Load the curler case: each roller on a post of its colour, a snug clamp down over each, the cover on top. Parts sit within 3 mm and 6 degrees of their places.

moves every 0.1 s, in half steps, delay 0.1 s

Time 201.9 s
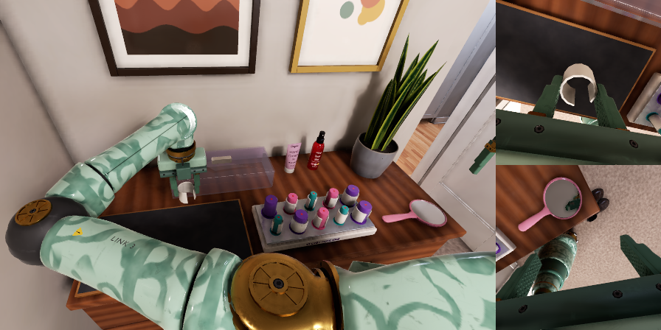C540 R670600372500600499599500490110e696568309 L468625367500600500597500524044e437576301

L604498510500528498500
L602500509500530498500
L600498511500528498500
L602498509500528500500
L602500509500530500500
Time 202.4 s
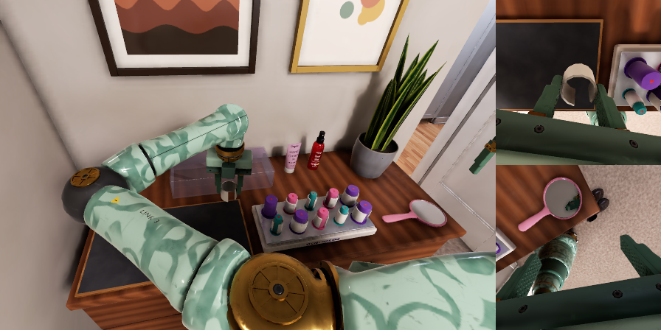C540 R670600372500600499599500490110e696568309 L496625371500600500600500497044e445576318

L600502511500532498500
L590502509500530498500
L576504507500526498500
L558506504
L540508503500504500500
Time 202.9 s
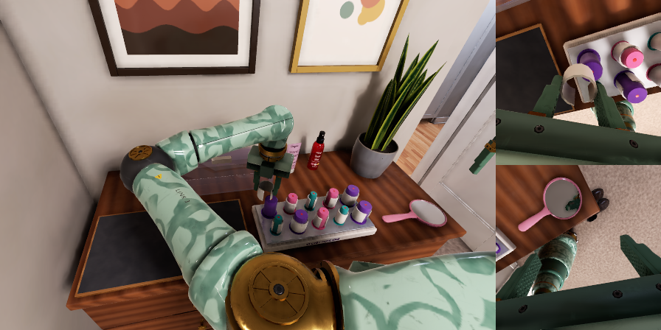C540 R670600372500600499599500490110e696568309 L521626374500600500595500470044e459577335

L520506501
hold
hold
hold
hold
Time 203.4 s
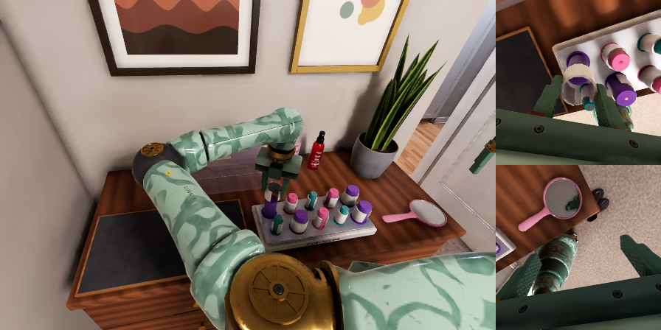C540 R670600372500600500599500490110e696568309 L525627374500600500595500470044e463577338

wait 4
L498504498
L498510498
L500516498
L500522498
L500530498
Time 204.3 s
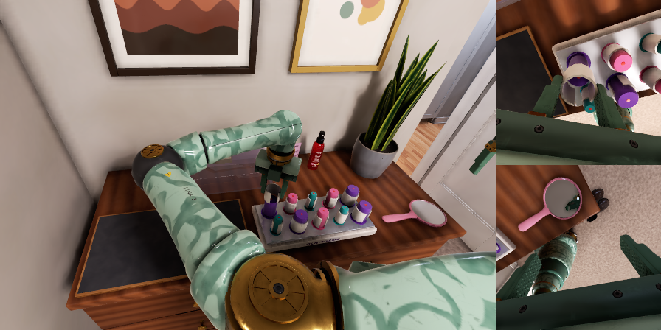C540 R670600372500600499599500490110e696568309 L525629374500600500595500470044e463579338

L500538498
L500552498
L500562498
L500560498
L500552498
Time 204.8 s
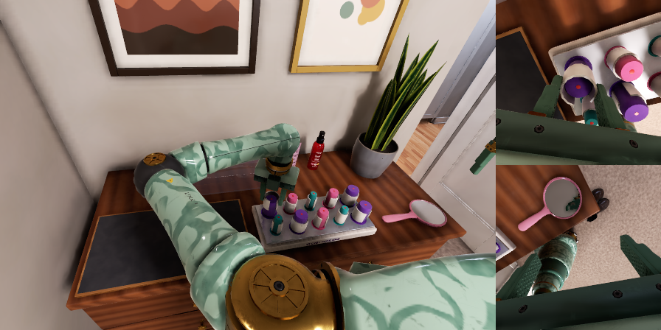C540 R670600372500600500599500490110e696568309 L525638374499600501595501470044e463584337

L500540498500500498500
L500532498
hold
hold
L500512498
L500506498498500500513
